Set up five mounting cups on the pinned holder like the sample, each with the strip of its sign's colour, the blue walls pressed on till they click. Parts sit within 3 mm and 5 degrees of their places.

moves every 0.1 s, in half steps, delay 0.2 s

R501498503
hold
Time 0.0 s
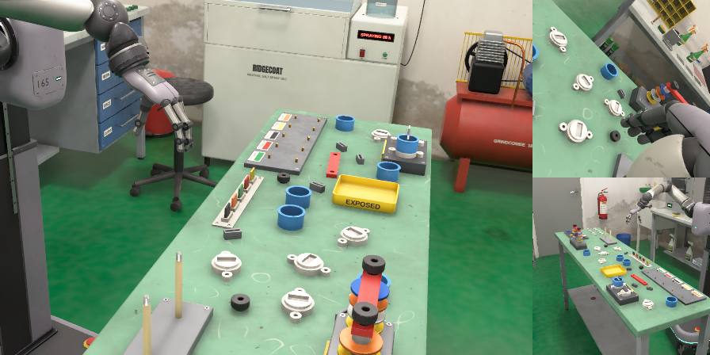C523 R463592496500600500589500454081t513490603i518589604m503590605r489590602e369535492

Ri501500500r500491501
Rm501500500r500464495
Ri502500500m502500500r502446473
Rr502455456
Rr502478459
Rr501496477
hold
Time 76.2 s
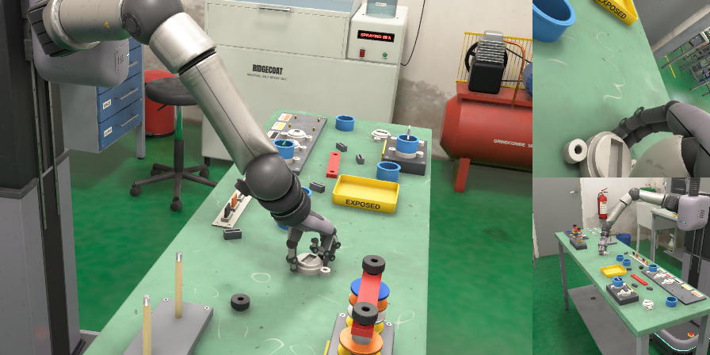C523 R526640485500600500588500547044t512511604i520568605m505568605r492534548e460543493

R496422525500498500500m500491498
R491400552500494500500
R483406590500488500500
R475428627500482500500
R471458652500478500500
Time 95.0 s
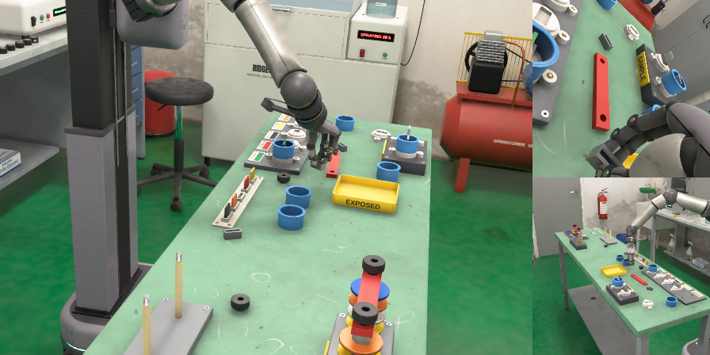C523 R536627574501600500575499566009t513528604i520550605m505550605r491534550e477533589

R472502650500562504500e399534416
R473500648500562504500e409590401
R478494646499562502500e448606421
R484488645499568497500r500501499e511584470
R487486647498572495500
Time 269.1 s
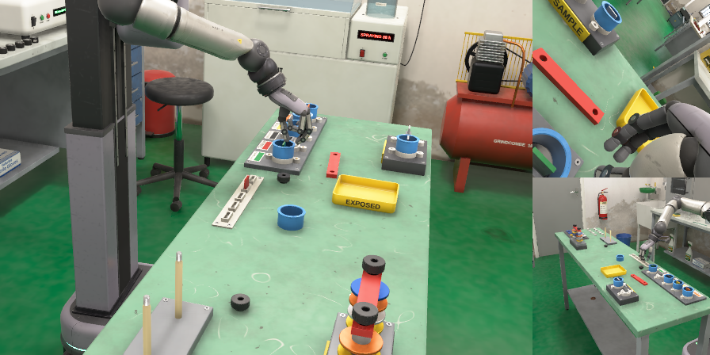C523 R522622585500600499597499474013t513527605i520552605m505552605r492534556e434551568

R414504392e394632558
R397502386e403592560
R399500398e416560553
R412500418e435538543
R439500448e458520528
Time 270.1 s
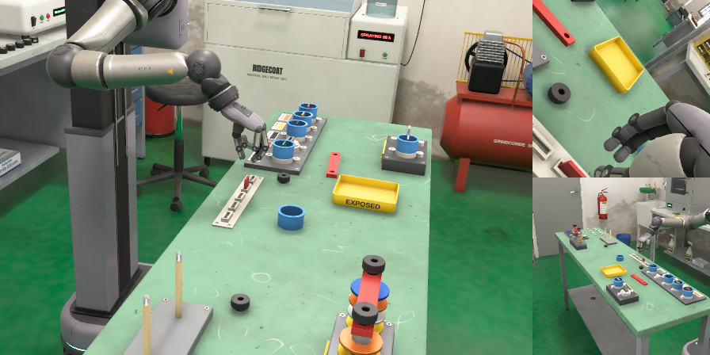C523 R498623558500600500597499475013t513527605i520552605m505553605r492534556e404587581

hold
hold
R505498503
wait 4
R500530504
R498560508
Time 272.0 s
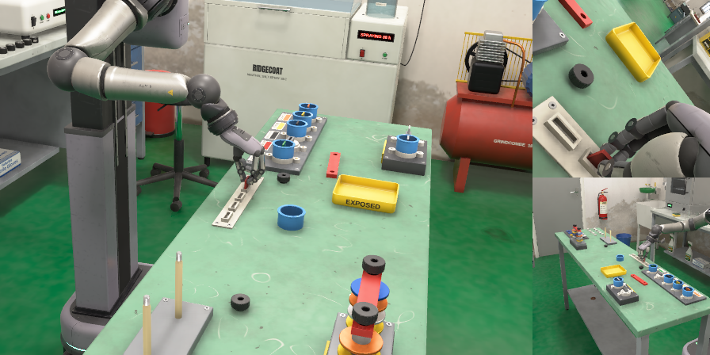C523 R498635559500600500597500475002t513532605i520546606m505547605r492534556e404589582

Rt502519492i498492496m499493496
Rt502517493
R501486503r500500498
R501466503t502515494r500500498
R510438512r500500498
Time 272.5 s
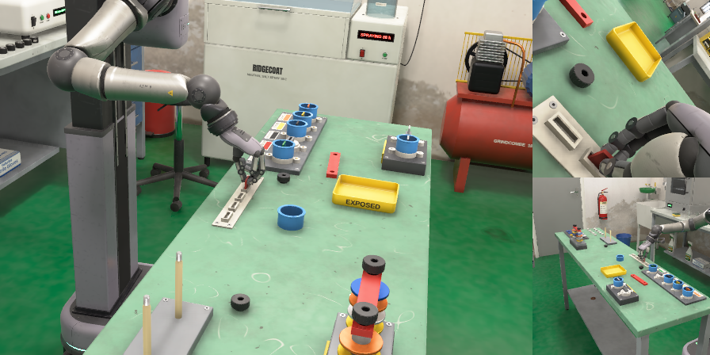C523 R498636559500600500597500475000t512534604i520545605m505547605r492534553e404590582

R526410527498500499500e518484482
R552406556r500500498
R578424590
R592454622499500497500
R595476644r500501498e596414441
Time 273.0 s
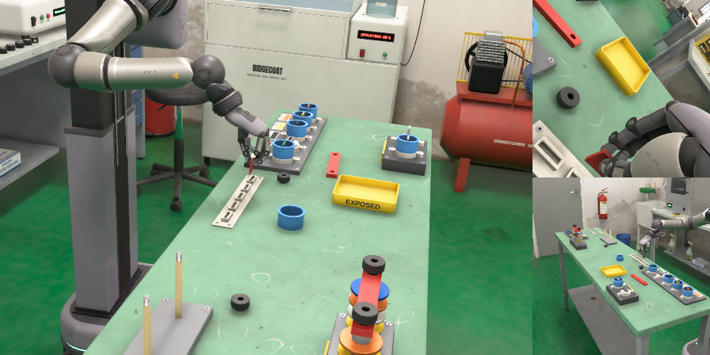C523 R502624562501600500597499475000t512534604i520545605m505547604r492534551e406587580

R581490648
R560494632499500497500
R540498615e620312477
R529502610t503516494r500501499e625328502
R524510627501500498500
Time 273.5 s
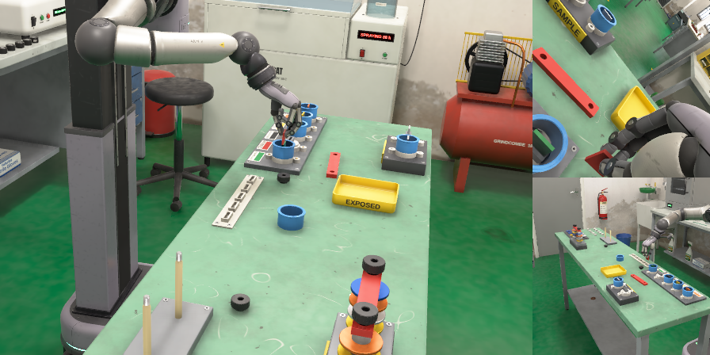C523 R519618588502600499597498475000t512534604i520545605m505547604r492535548e424567569

R523514638
R518524622504498497500
R511526591
R504522554
hold
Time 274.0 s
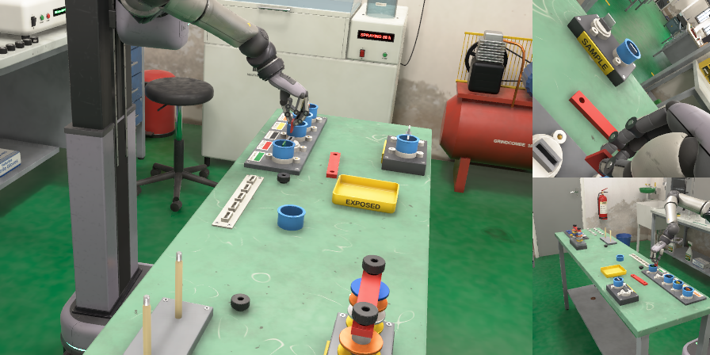C523 R524620610503600498597497475000t513534604i520546605m505547605r492536547e450541572

hold
hold
hold
hold
hold
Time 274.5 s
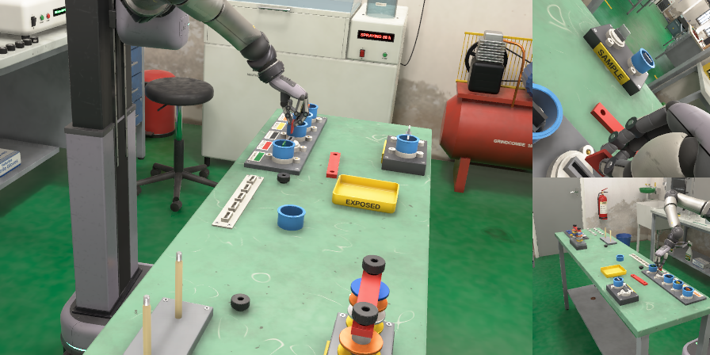C523 R524622617503600499597497475000t513534604i520546605m505547605r492536547e457540574

hold
R498498499
hold
R497498501
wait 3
R498508504498508499500
R497516505498516499500
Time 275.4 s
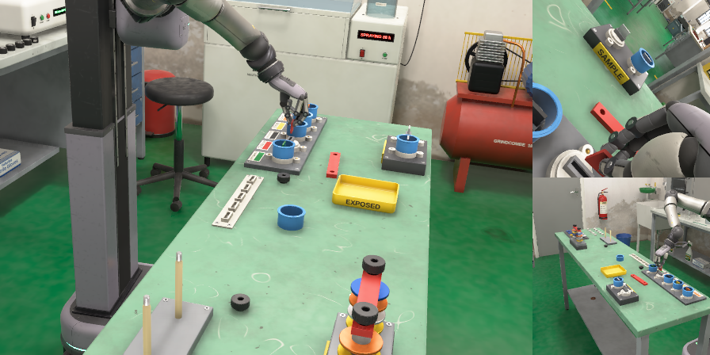C523 R524622617503600499597497475000t513534604i520546605m505547605r492536547e457540574

R497522505497516501500
R500524504
R501522503
R499520502
R499514502
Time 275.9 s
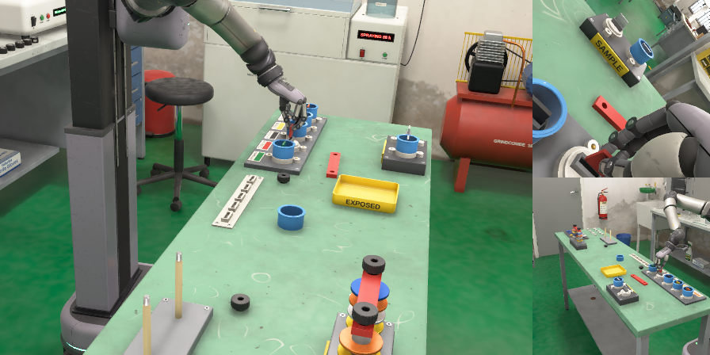C523 R524626617503600498595497468000t513534604i520546605m505547605r492536547e460541575

hold
hold
hold
hold
R499504502
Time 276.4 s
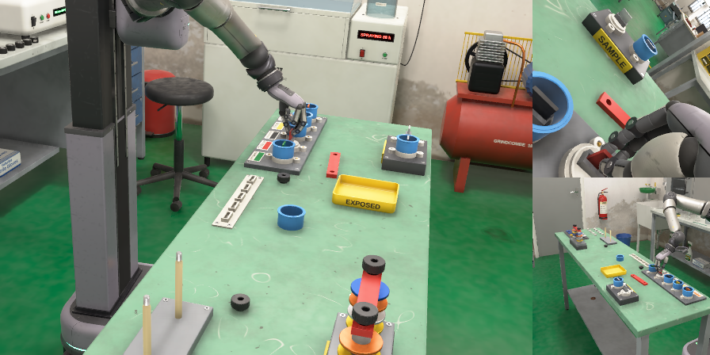C523 R524628617503600498595496468000t513534604i520546605m505547605r492536547e462542576

R499510502t502512495i498493498m500495498
R499510502t501504498i499498499m500498499
Rt500499500i500501500m500501500
Rt500498500i500502500m500502500
Rt500497500i500503500m500504500
Rt500496500i500504500m500504500
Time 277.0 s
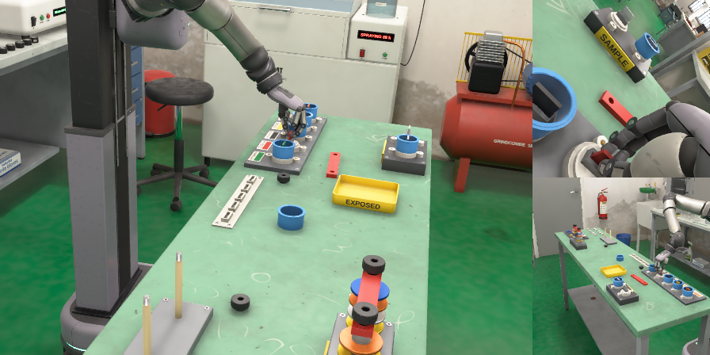C523 R524630617503600498595496468002t513533604i520547605m505548605r492536547e463543576

hold
Rt500496500i500503500m500501500r500499504
Rr500498505
Rr500498506
R501496503m500501500r500499505
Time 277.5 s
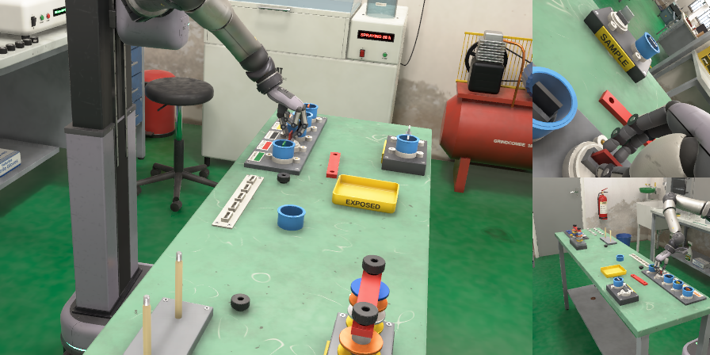C523 R524630617503600498595497468010t512528604i520551605m505552605r492535549e463543576

R501480503
R500462496500502500500t500495500i500505500m500505500
R499456459500512500500t500487500i500513500m500513500
R496460417502526501500t500479500i500521500m500520500r500500501
R495474376502538501500t500478500i500521500m500521500
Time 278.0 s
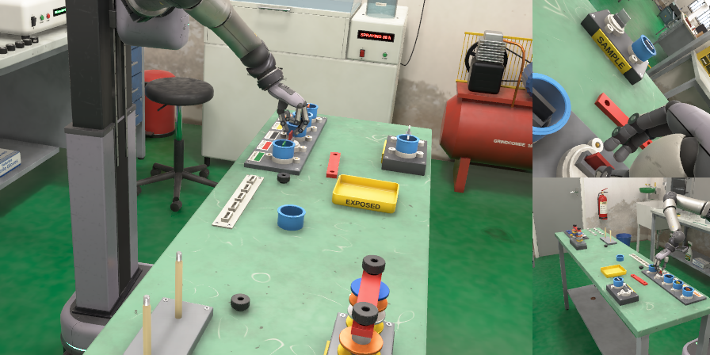C523 R524627617503600498594497467016t512525604i520554605m505554605r492533555e462542576

R494484351502544501500m500514500
R493494339502548501500t500492500
R493498334502550501500
R492500334501550503500
R492500332499550502500
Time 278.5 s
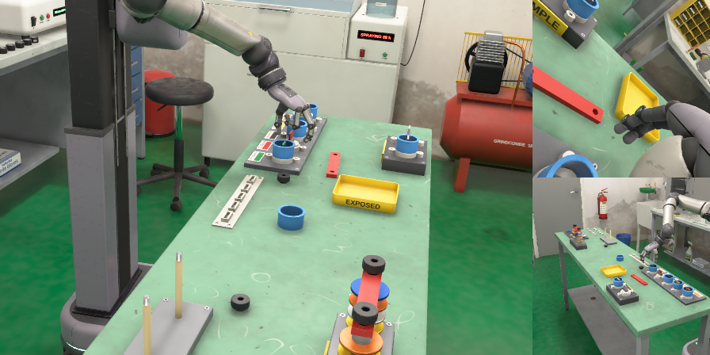C523 R523622591502600499583497444062t512502604i520577605m505577605r492533556e446545570

R492500332499552502500
R492498332500552500500
R492498332500552500500
R492498332500550500500
R493498339500548500500e542486506
